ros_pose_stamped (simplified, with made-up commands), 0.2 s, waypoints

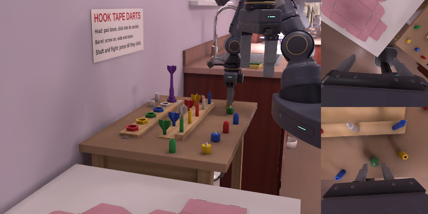R 237 -378 896, 0 0 -100, -47 -88 0, 40. L 431 270 1139, 0 0 -100, 0 -100 0, 110. Camera 781 1034 1266, -17 -95 -26, -98 18 0
right_pose: {position: {x: 0.2366, y: -0.3781, z: 0.8955}, orientation: {x: -0.970, y: 0.242, z: -0.002, w: 0.002}}
right_gripper: {position: 0.0401}
left_pose: {position: {x: 0.4310, y: 0.2701, z: 1.1391}, orientation: {x: -1.000, y: 0.000, z: 0.001, w: 0.000}}
left_gripper: {position: 0.1100}

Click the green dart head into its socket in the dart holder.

right_pose: {position: {x: 0.2365, y: -0.3779, z: 0.8880}, orientation: {x: -0.970, y: 0.242, z: -0.002, w: 0.001}}
left_pose: {position: {x: 0.4309, y: 0.2700, z: 1.1392}, orientation: {x: -1.000, y: 0.000, z: 0.001, w: 0.000}}
